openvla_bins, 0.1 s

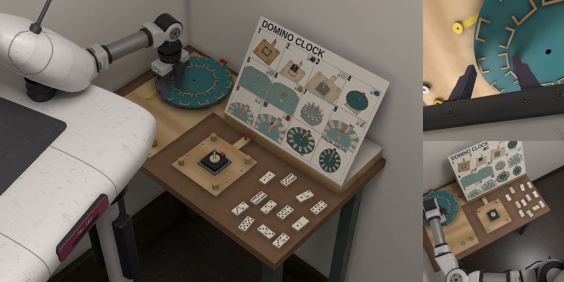R -117 -155 2114, 1 71 70, 69 -52 51, 61. Base. Camera 1422, -2 -71 -70

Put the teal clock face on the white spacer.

128 129 129 128 128 128 141 128 128 128
